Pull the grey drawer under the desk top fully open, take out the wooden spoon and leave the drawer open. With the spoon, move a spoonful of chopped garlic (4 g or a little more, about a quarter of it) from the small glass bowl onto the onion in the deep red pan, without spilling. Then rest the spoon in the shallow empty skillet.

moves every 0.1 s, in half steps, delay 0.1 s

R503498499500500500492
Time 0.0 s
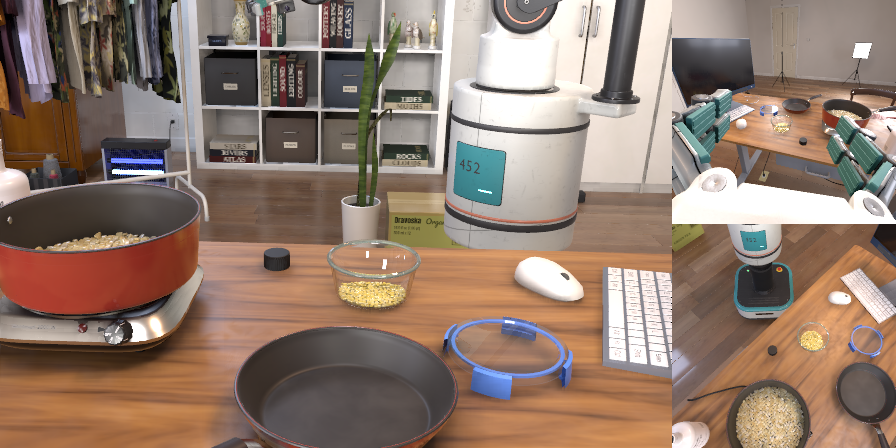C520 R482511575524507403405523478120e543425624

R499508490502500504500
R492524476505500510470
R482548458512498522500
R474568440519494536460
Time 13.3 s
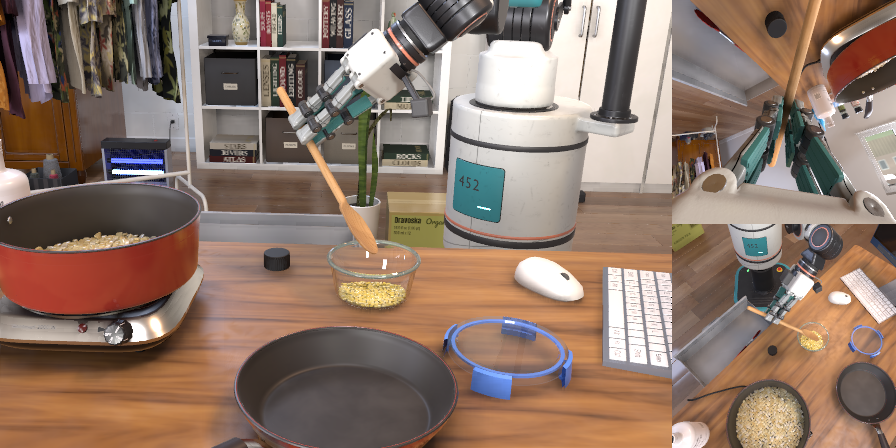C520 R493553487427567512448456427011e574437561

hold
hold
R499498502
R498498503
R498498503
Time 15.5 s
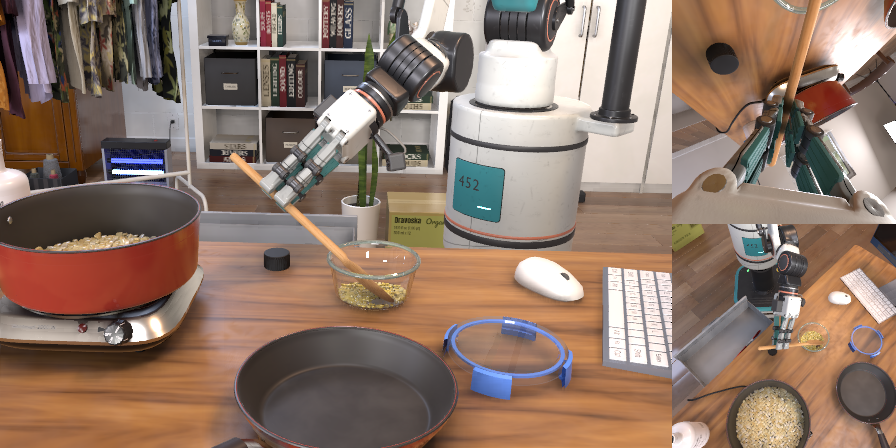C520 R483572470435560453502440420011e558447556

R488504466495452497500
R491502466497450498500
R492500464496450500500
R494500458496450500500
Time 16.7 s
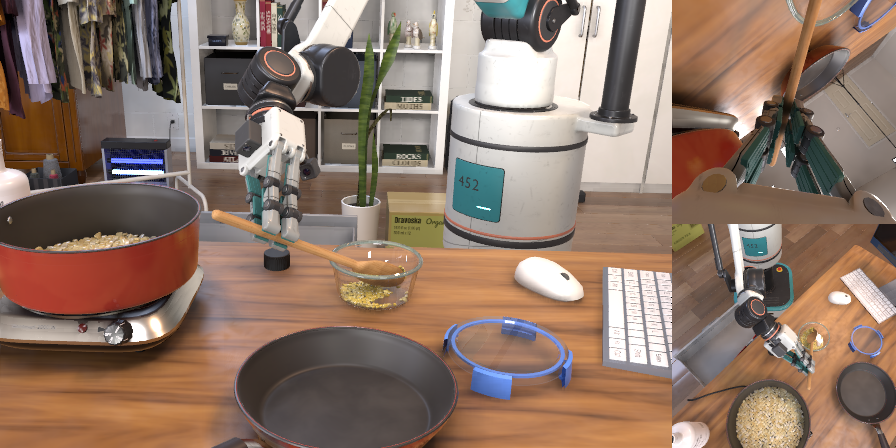C520 R484574441513556418565433464011e537463555

R492482512492486509500
R485474538490510512500
R485472557490532515500
R489470565495542516500
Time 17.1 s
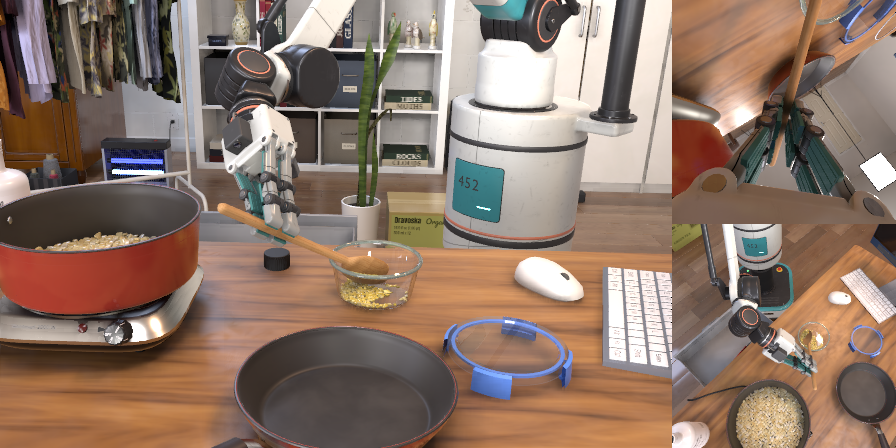C520 R482570444515551415571435474011e537461558

R497470564499544513500
R503472562502544508500
R507474559506546506500
R508480555508546503500
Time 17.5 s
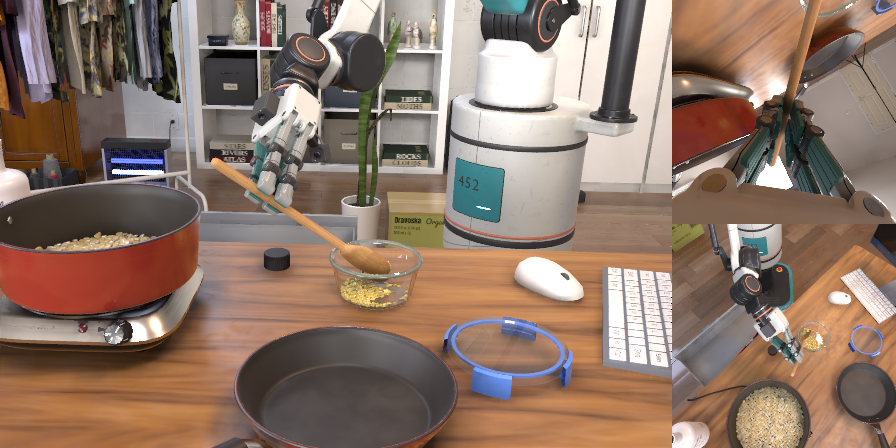C520 R482565457482550415564441451011e547448564

R506486549510546499500
R504494545510546492500
R501502543511544486500
R494508534516540482500
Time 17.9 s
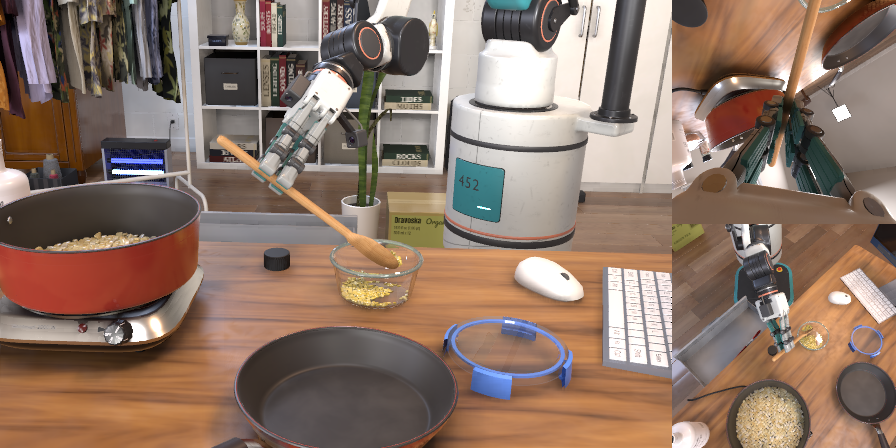C520 R483563468456556430541443429011e556441566

R491514521523536479500
R487518513530532476500
R485520509531530475500
R486522507531528475500
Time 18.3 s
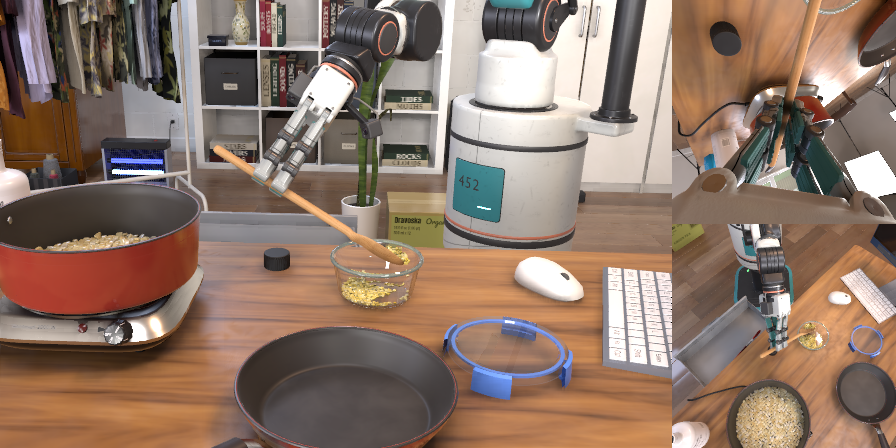C520 R480567472451574454512454412011e559441564

R487524509532524473500
R488524507535522472500
R489520502536518473500
R489518498538514477500
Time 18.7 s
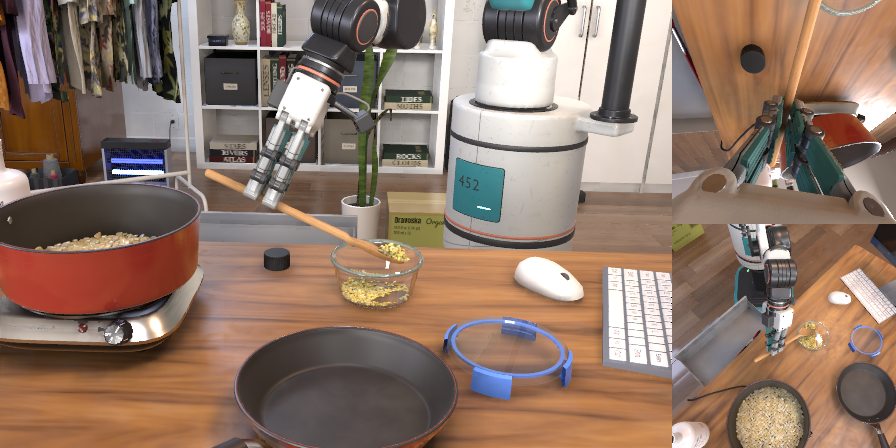C520 R478573473462591483489477403011e555447558

R491514496540512478500
R490508493542512482500
R491502492539510484500
R486498489520504484500
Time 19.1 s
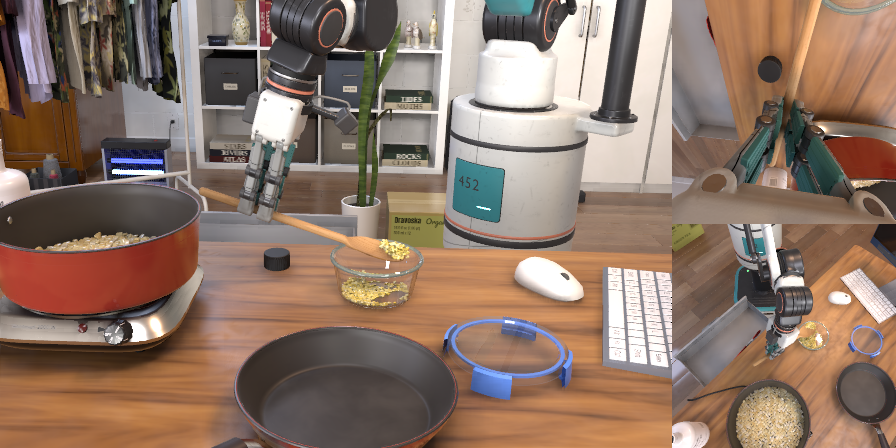C520 R476576472477596515479510403011e549461547

R480496490499500483500
R479500496489498481500
R484504499486498481500
R491504499490498489500
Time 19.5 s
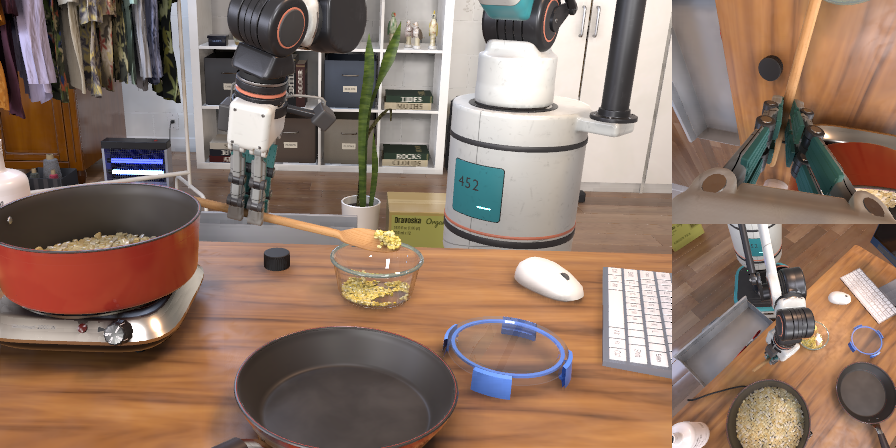C520 R472577470490598516481514403011e544466547

R497498501496500495500
hold
hold
hold
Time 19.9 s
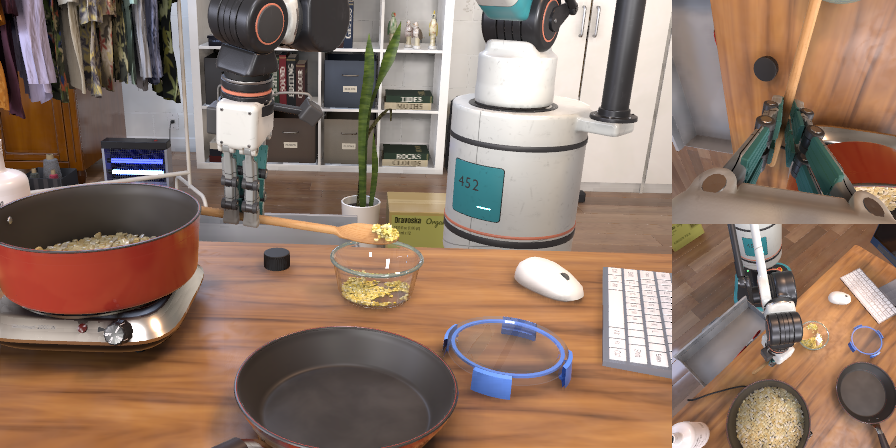C520 R471577469494599513481511402011e543466547

hold
hold
R487488513499508497500
R470476524499516494500
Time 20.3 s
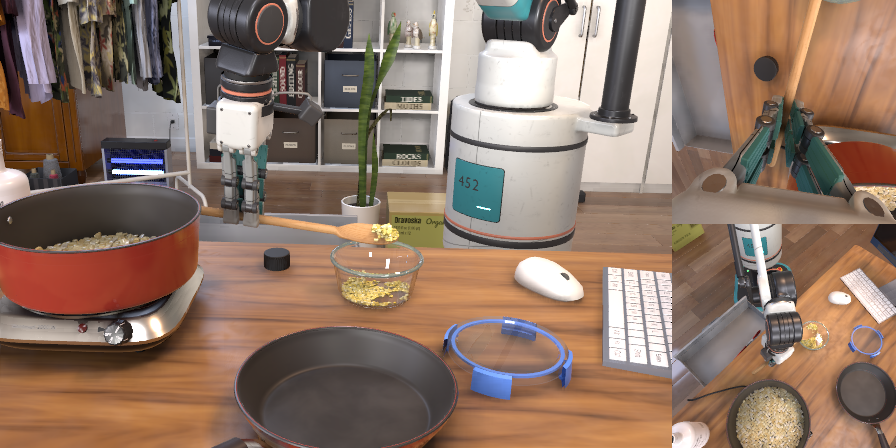C520 R471577469494599513481511403011e542466548

R453462536497526491500
R442450546495536490500
R439444551493544488500
R440446552493548488500
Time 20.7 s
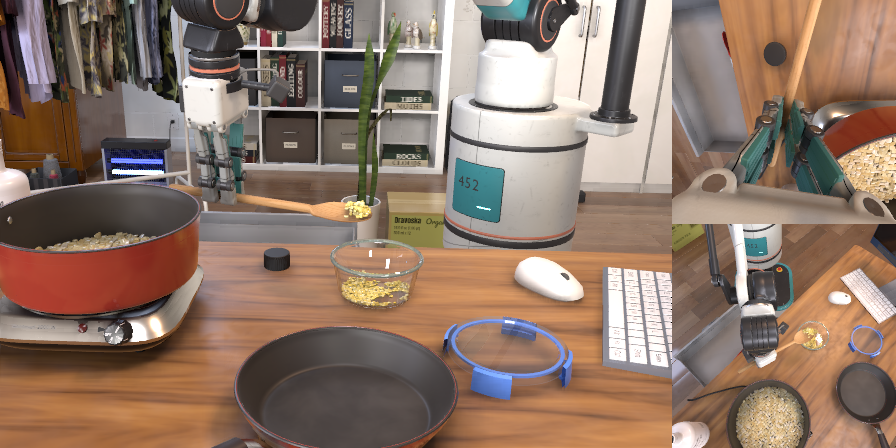C520 R460568477504599511460511409011e536466554

R447458549495550492500
R452474545498550496500
R459486538500550500500
R465490532500552500500
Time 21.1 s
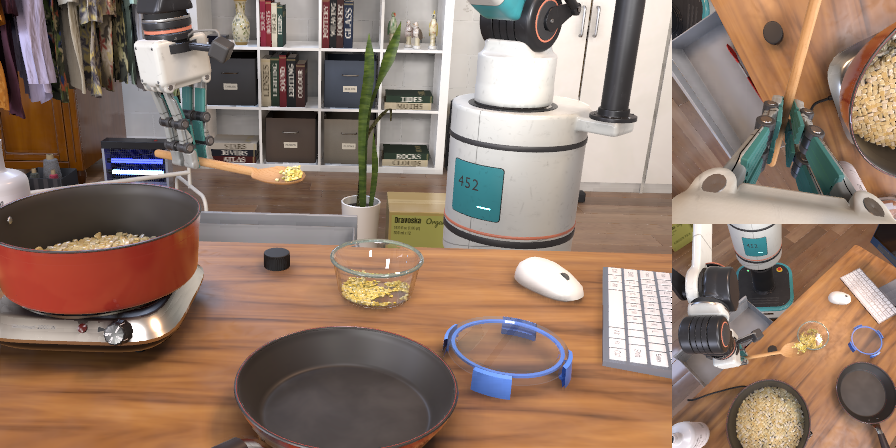C520 R449561486512599505432512427011e531466559

R470490524502552501500
R476492515501550503500
R473492504500548504500
R463492495497548508500
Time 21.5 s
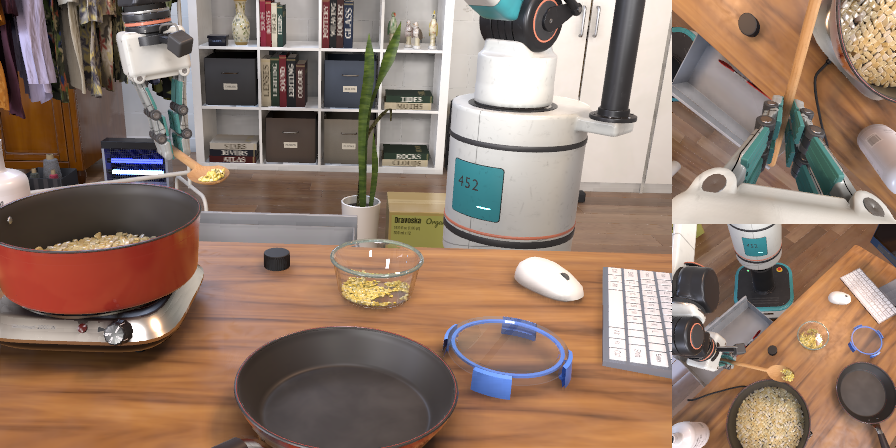C520 R442560491512599501408511464011e527467562

R445494481497544519500
R432494473498536532500
R448492474505522541500
R475488484513510546500
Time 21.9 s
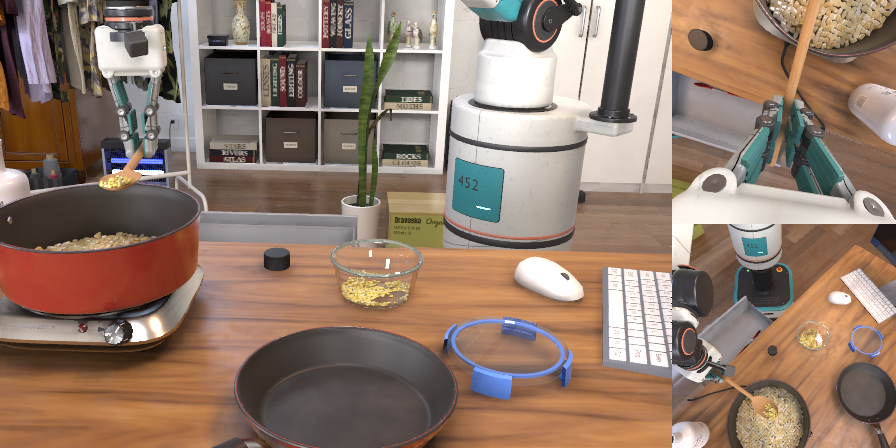C520 R429559487495600499400495494011e527469560

R495484492521500549500
R504484493523494548500
R505486492525492547500
R507488490522490547500
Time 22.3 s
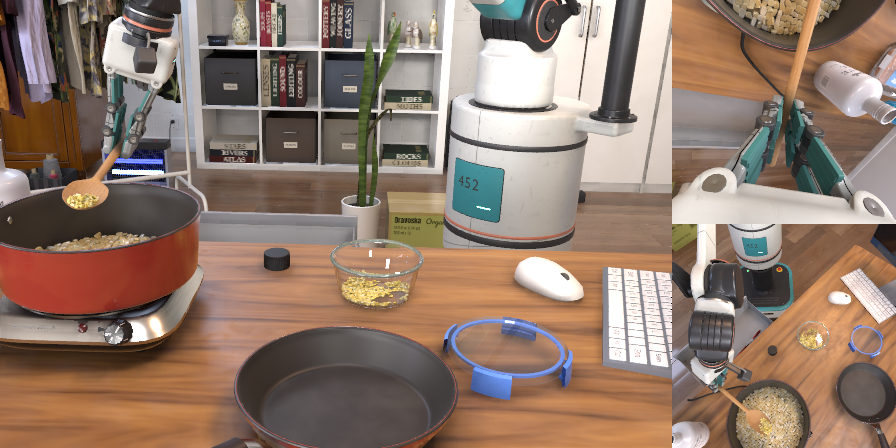C520 R427557485461591513408462491011e536463556

R505490492519488548500
R506490494516486549500
R506490494515484547500
R507490493515484547500
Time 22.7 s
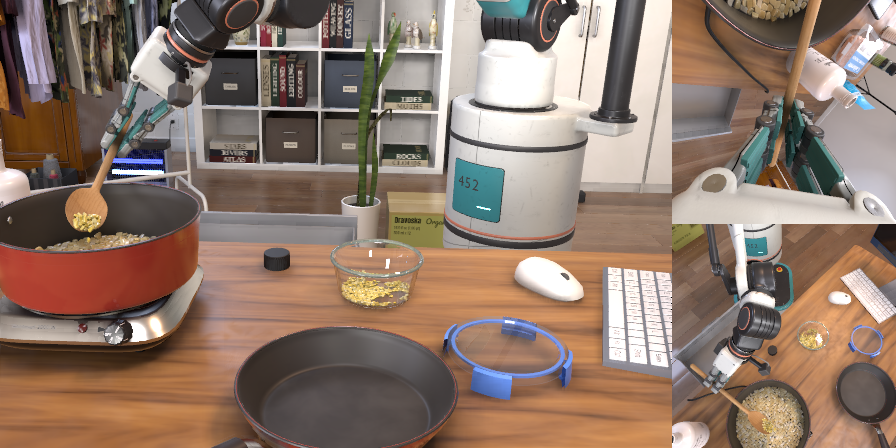C520 R428556483433572519425437479011e542461553

R506492494513484546500
R506494494512484544500
R505496496511486535500
R505496496508488524500
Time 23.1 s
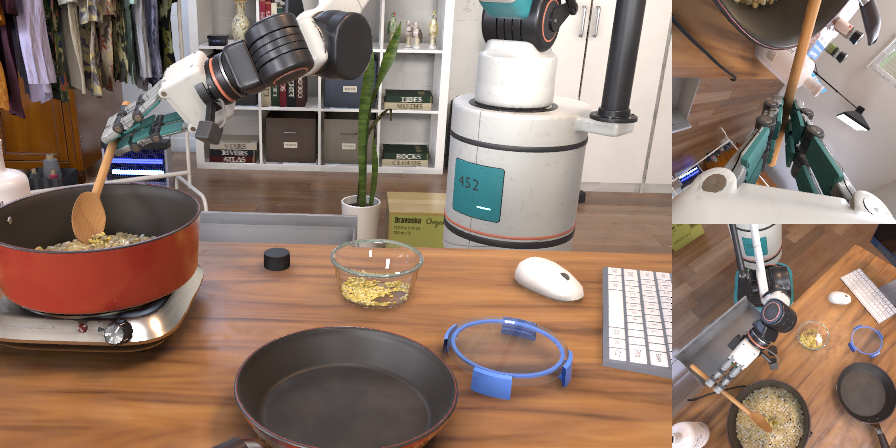C520 R429555481411543515455418465011e545462549

R502496501504494512500
R501496503
hold
hold
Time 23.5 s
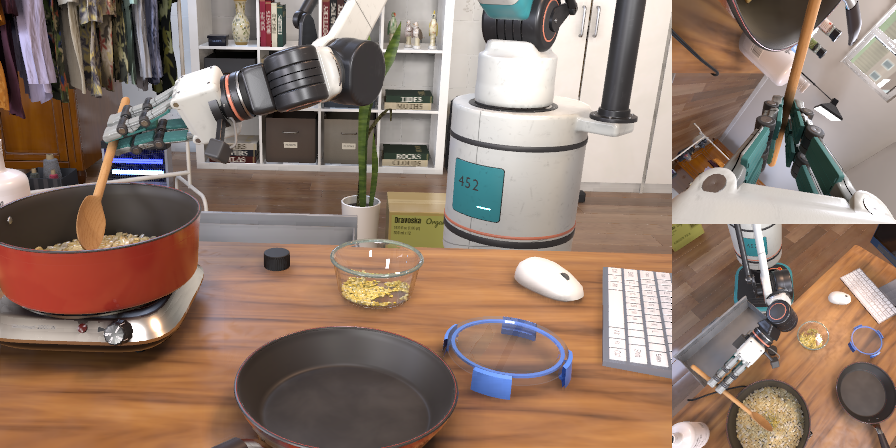C520 R429554480406532511466415459011e545464547

R497492508493504488500
R496488514485510476500
R497482519474514462500
R497478519469512452500
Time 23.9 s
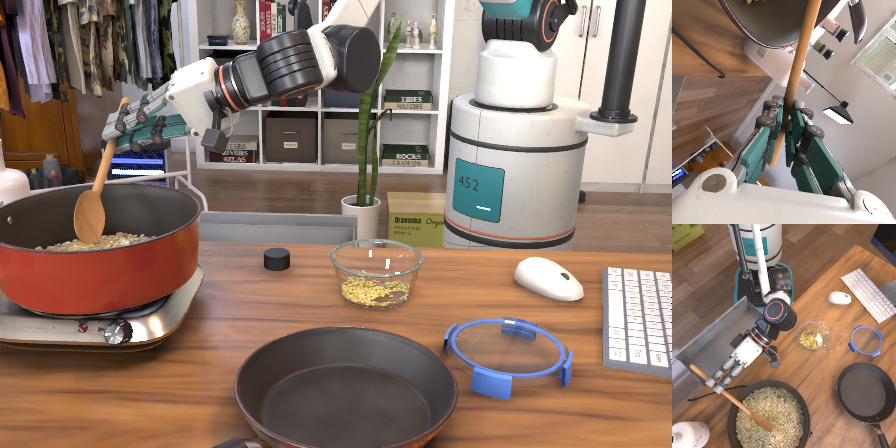C520 R429553482411544513454417468011e545459552

R494476517476494449500
R491476513485474453500
R489474502496454466500
R490476489504440479500
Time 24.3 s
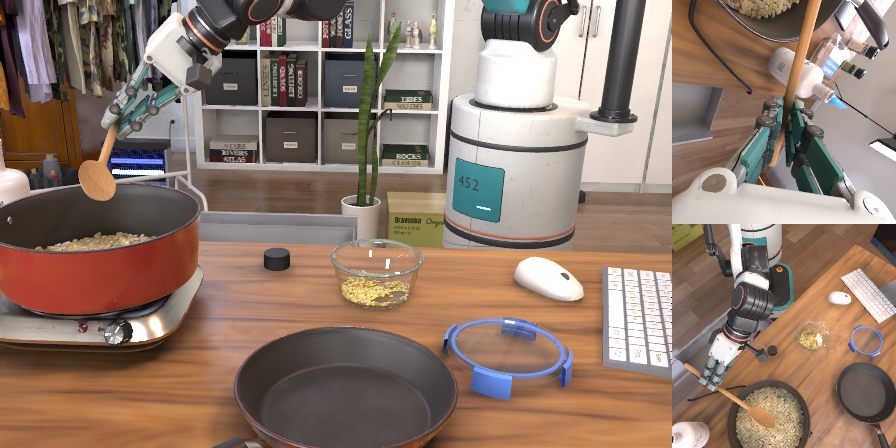C520 R427549485433574498429435472011e545449564

R492480478511436486500
R495480471514434490500
R499482464515434491500
R505482458516434494500
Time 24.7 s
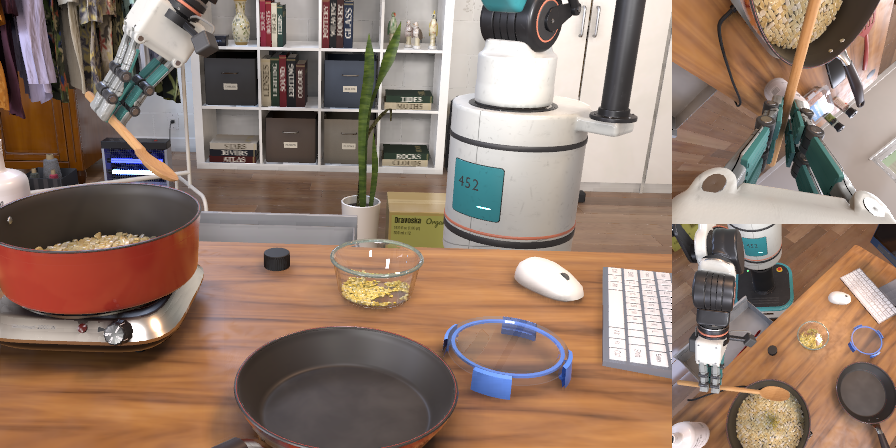C520 R426545479448582476445447436011e542449568

R513484451517434496500
R519484448517436496500
R529486445517436499500
R536488440518434502500
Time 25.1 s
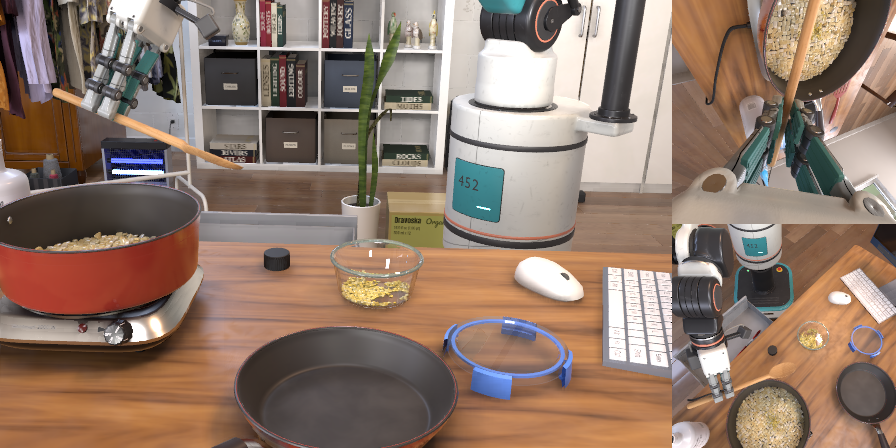C520 R429542468466588467481459411011e539453565

R545488438517434506500
R552488441516436508500
R561490442515436507500
R567490443513436509500
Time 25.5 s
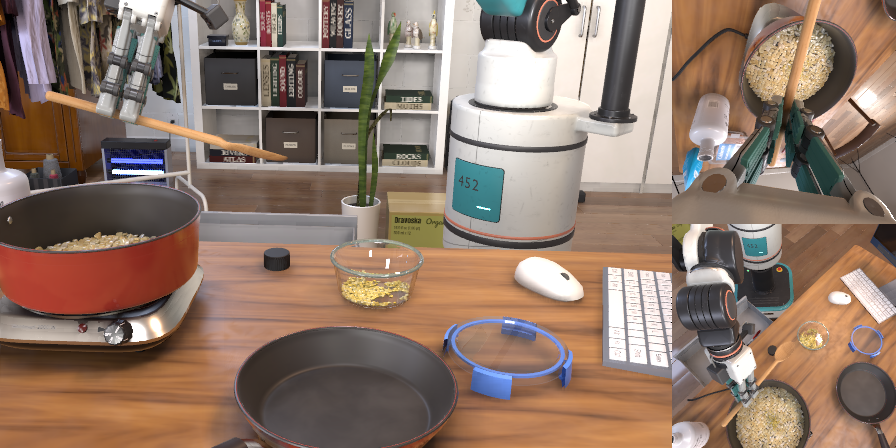C520 R440540454479591465529471409011e539458559

R577492447513436513500
R584494452510436514500
R590494456507436514500
R593494462506436516500
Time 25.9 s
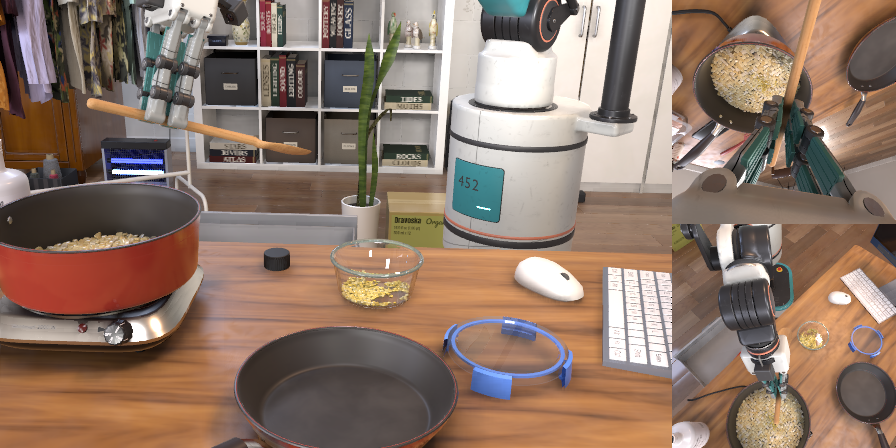C520 R457539443487593465571484432011e545456555

R599494471505436518500
R605496477504436517500
R607498486499436516500
R607500493496436517500
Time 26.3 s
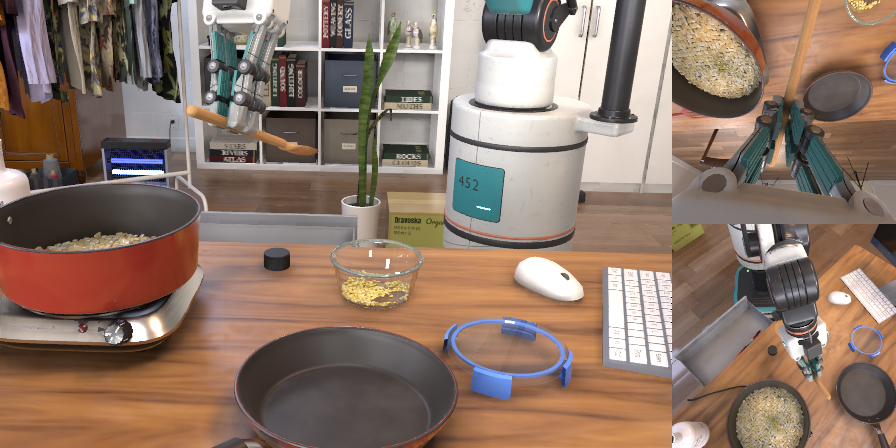C520 R479539436492592463596498473011e555449556

R608500503495436516500
R611502509493436515500
R607502519491436513500
R602504526490436512500
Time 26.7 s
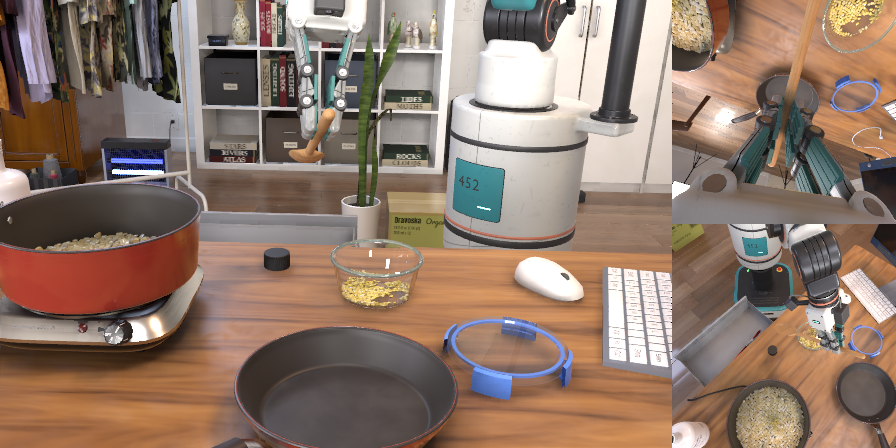C520 R504540437500590456597511522011e564440562

R598506532488436511500
R595506537486436507500
R589508546485436505500
R582510550483436504500
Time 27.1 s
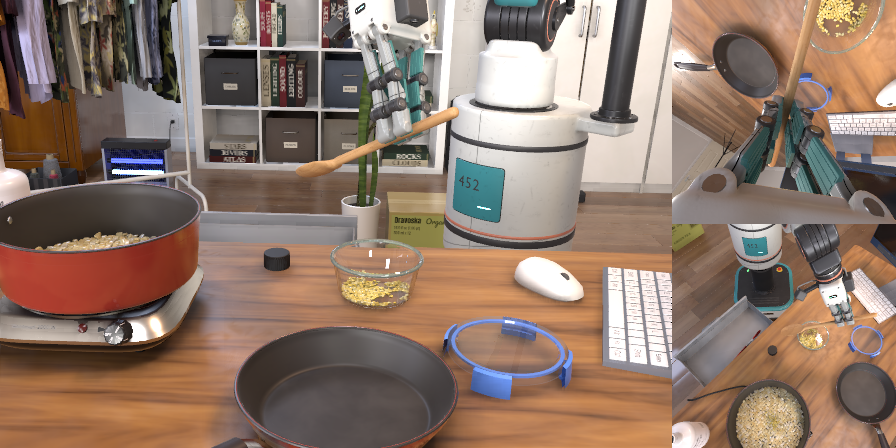C520 R523541442513586450578522558011e569436567

R575510553483436501500
R567512555484434499500
R557514558483434496500
R549514557485436493500
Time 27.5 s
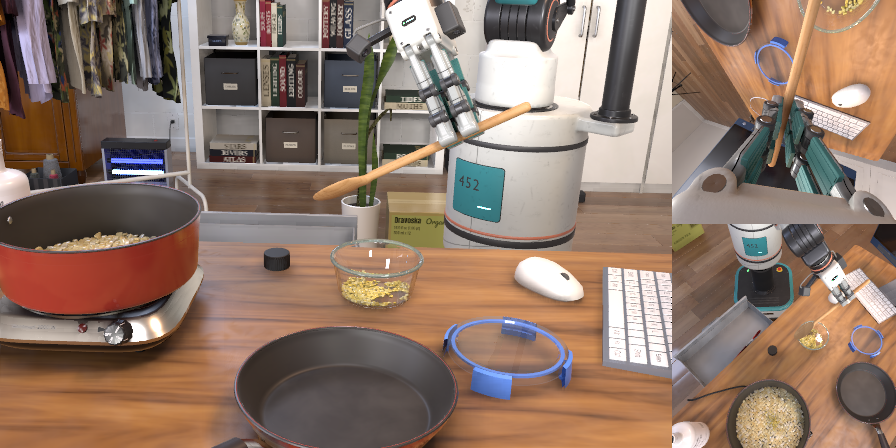C520 R542545455539579452537535586011e569434570

R539516558487436491500
R528520556490438489500
R518524550496450488500
R511522543502464489500
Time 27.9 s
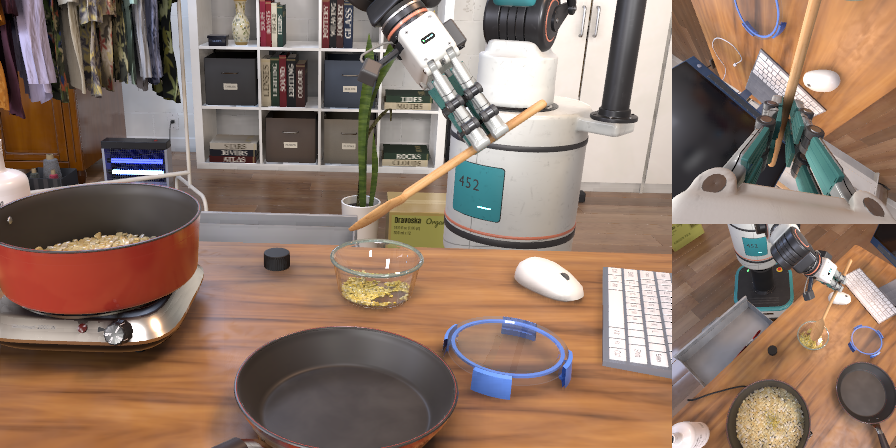C520 R550550467562571468498542591011e563438565

R503512528504480493500
hold
R498498503
hold
